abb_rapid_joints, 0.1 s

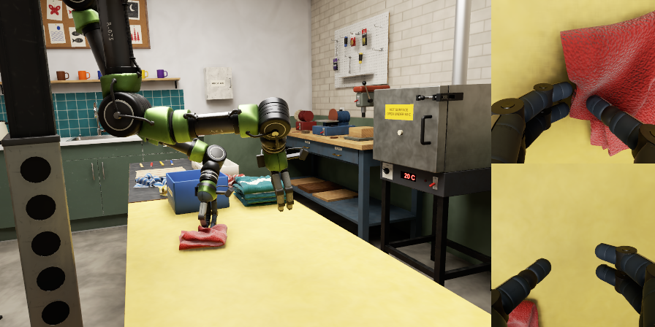R joints 34 -6 98 42 -93 78, 427 -353 963, 14 -3 -99, -39 -92 -3, 44, tips 0 -31 146, 12 30 147, -12 30 146. L joints -30 9 55 47 -83 61, 345 -42 821, -10 -10 -99, -69 -70 14, 15, tips 0 22 144, 12 -10 147, -12 -10 147. Torso joints 840. Base. Camera -111 -1113 1227, 49 86 -17, 86 -50 -4
T_ROB_R: MoveAbsJ [33.6,-5.7,98.2,42.2,-92.9,78.4], vmax, fine, tool0;
T_ROB_R: g_MoveTo 43.6;
T_ROB_R: Set_thumb [0.0,-30.8,145.6];
T_ROB_R: Set_index [11.5,29.8,146.6];
T_ROB_R: Set_middle [-11.5,29.9,146.3];
T_ROB_L: MoveAbsJ [-29.5,9.0,54.6,46.5,-82.9,60.6], vmax, fine, tool0;
T_ROB_L: g_MoveTo 14.6;
T_ROB_L: Set_thumb [0.0,21.7,144.1];
T_ROB_L: Set_index [11.5,-9.6,146.6];
T_ROB_L: Set_middle [-11.5,-10.5,146.6];
Set_torso [840.4];
Set_base [0.0,0.0,0.0];

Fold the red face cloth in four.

T_ROB_R: g_MoveTo 43.8;
T_ROB_R: Set_thumb [0.0,-31.0,145.6];
T_ROB_R: Set_index [11.5,30.0,146.6];
T_ROB_R: Set_middle [-11.5,30.1,146.3];
T_ROB_L: MoveAbsJ [-29.8,9.0,54.2,46.4,-82.4,60.6], vmax, fine, tool0;
T_ROB_L: g_MoveTo 12.9;
T_ROB_L: Set_thumb [0.0,24.3,145.1];
T_ROB_L: Set_index [11.5,-4.6,146.6];
T_ROB_L: Set_middle [-11.5,-5.5,146.6];
Set_base [0.1,0.1,0.0];
